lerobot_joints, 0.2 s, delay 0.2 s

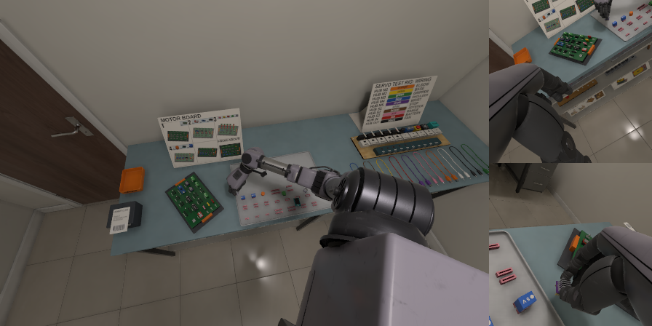R joints -6 31 89 76 -71 -79, 369 -338 79, 4 13 -99, 38 92 13, 0, tips 15 40 124, 22 61 126, 5 50 123, -12 43 55, -28 40 51. L joints 3 47 139 74 -100 -6, 347 280 370, -23 8 -97, -55 81 19, 96, tips 15 12 123, 26 -105 124, 5 -106 125, -16 -106 122, -40 -102 103. Torso joints 660. Base. Head -64 60. Camera 190 -59 936, 22 -45 -87, -90 -44 0
{"right_j1.pos": -6.1, "right_j2.pos": 31.2, "right_j3.pos": 88.6, "right_j4.pos": 75.6, "right_j5.pos": -70.5, "right_j6.pos": -79.0, "right_grip.pos": 0, "right_thumb_x.pos": 14.6, "right_thumb_y.pos": 40.2, "right_thumb_z.pos": 123.5, "right_index_x.pos": 21.7, "right_index_y.pos": 61.2, "right_index_z.pos": 125.9, "right_middle_x.pos": 5.0, "right_middle_y.pos": 49.7, "right_middle_z.pos": 122.8, "right_ring_x.pos": -11.8, "right_ring_y.pos": 43.4, "right_ring_z.pos": 55.3, "right_little_x.pos": -27.7, "right_little_y.pos": 39.9, "right_little_z.pos": 51.1, "left_j1.pos": 3.4, "left_j2.pos": 47.0, "left_j3.pos": 139.2, "left_j4.pos": 74.4, "left_j5.pos": -99.5, "left_j6.pos": -5.6, "left_grip.pos": 100, "left_thumb_x.pos": 15.1, "left_thumb_y.pos": 12.0, "left_thumb_z.pos": 123.1, "left_index_x.pos": 25.9, "left_index_y.pos": -105.5, "left_index_z.pos": 124.4, "left_middle_x.pos": 5.0, "left_middle_y.pos": -106.2, "left_middle_z.pos": 125.3, "left_ring_x.pos": -16.1, "left_ring_y.pos": -106.3, "left_ring_z.pos": 121.7, "left_little_x.pos": -39.7, "left_little_y.pos": -102.0, "left_little_z.pos": 103.2, "t1.pos": 659.8, "forward.pos": 0.0, "left.pos": 0.0, "turn_left.pos": 0.0, "pan.pos": -64.0, "tilt.pos": 60.1}

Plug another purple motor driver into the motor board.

{"right_j1.pos": -6.2, "right_j2.pos": 31.3, "right_j3.pos": 88.6, "right_j4.pos": 75.8, "right_j5.pos": -70.3, "right_j6.pos": -79.1, "right_grip.pos": 0, "right_thumb_x.pos": 18.7, "right_thumb_y.pos": 59.4, "right_thumb_z.pos": 115.5, "right_index_x.pos": 19.7, "right_index_y.pos": 42.3, "right_index_z.pos": 118.8, "right_middle_x.pos": 5.0, "right_middle_y.pos": 46.5, "right_middle_z.pos": 120.8, "right_ring_x.pos": -11.6, "right_ring_y.pos": 42.8, "right_ring_z.pos": 55.7, "right_little_x.pos": -27.3, "right_little_y.pos": 39.2, "right_little_z.pos": 51.5, "left_j1.pos": 3.4, "left_j2.pos": 46.7, "left_j3.pos": 139.3, "left_j4.pos": 74.2, "left_j5.pos": -100.0, "left_j6.pos": -5.6, "left_grip.pos": 100, "left_thumb_x.pos": 15.0, "left_thumb_y.pos": 12.0, "left_thumb_z.pos": 123.1, "left_index_x.pos": 25.9, "left_index_y.pos": -105.4, "left_index_z.pos": 124.4, "left_middle_x.pos": 5.0, "left_middle_y.pos": -106.2, "left_middle_z.pos": 125.3, "left_ring_x.pos": -16.1, "left_ring_y.pos": -106.3, "left_ring_z.pos": 121.7, "left_little_x.pos": -39.7, "left_little_y.pos": -102.0, "left_little_z.pos": 103.2, "t1.pos": 659.8, "forward.pos": 8.6, "left.pos": 10.5, "turn_left.pos": 2.8, "pan.pos": -64.0, "tilt.pos": 60.1}
